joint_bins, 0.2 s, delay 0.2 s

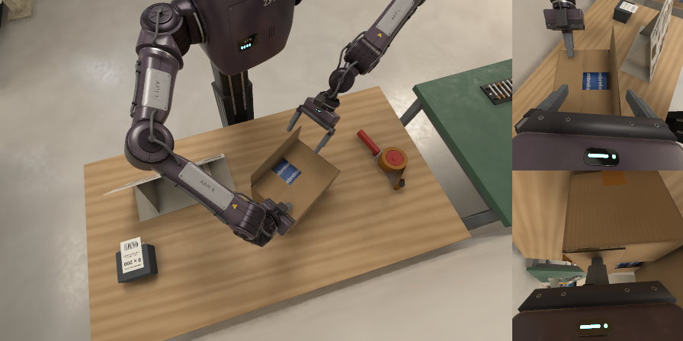R joints 83 37 -116 68 -40 47 28, 531 -130 220, -18 68 -71, -96 -27 -1, 0. L joints 82 57 -99 130 -38 -8 73, 389 15 331, 18 -64 -74, -98 -19 -7, 109. Torso joints 919. Base. Camera 673 -318 1069, -34 18 -92, 52 85 -3

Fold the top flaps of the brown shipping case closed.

128 128 128 129 128 128 128 0 127 124 118 115 140 133 118 254 127 128 128 128
